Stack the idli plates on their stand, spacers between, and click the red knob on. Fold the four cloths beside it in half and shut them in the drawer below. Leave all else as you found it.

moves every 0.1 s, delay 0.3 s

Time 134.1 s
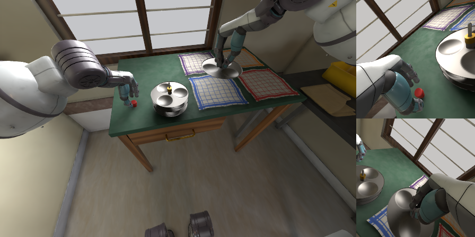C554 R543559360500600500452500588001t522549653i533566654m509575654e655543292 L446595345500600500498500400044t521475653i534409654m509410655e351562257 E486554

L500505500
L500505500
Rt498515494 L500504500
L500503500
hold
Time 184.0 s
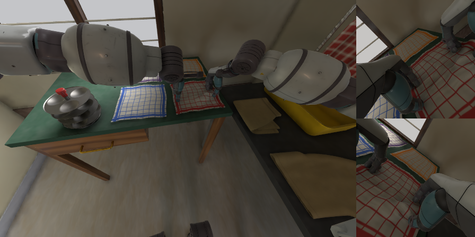C552 R546602380500600501471499596039t521531653i530589655m506593655e650561291 L498602371501600501501501400035t521474654i530419656m506419655e392522305 E488552

Rt500504500 Lt500492500i499506500m500505500
R500504501t500505500 Li499506500m500505500
Rt500506500 Lt501491499i500507499m500505500
R500504501t500506499 Lt501495499i500504499m500505500
Rt500508499 L499504501m500505500
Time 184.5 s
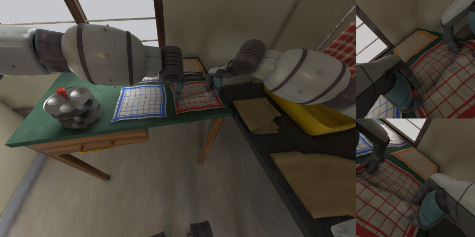C552 R546602380500600500471500596034t522535654i530585655m506593655e649561292 L498602371501600501501501400020t521468654i530428656m506427655e392522305 E488552

Lm500505500
Lm499505500
Rt500508499 L500504500t501491498i500506498m500502499
R500503502 Lt502476493i499516494m500506496
Rt500508499 Lt504464486i499524489m501510494
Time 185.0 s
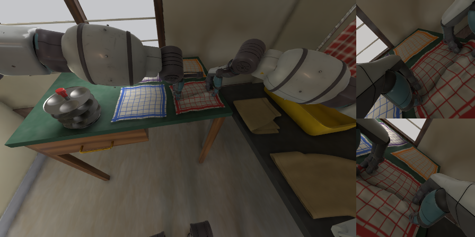C552 R546602379500600499471501596031t521538654i530585655m506593655e649561292 L498602371501600501501501400010t521463653i530432655m506435655e392522305 E488552

R500504501t500507499 L499503500t504468486i499522489m501510495
Rt500507499 L499503500t505471486i499522489m501508496
Rt500507499 Lt505471486i499524489
R500503502t500507499 L500504501m500508496
Rt500508499 Lt505471486i498525488m500507497
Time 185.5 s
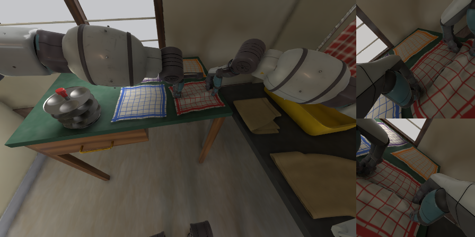C552 R546602379500600499471501596026t521543654i530585655m506593655e649561292 L498603371501600501501501400000t521449650i529438653m507442651e392522305 E488552

Rt500507499 Lt505469486i498525488m500507497
Rt500507499 Lt505469485m500507497
Rt500508499 Lt505468485i498526487
Rt501507498i500497500m500498500 Lt505467484m502506497
Rt502515495i500492499m500495499
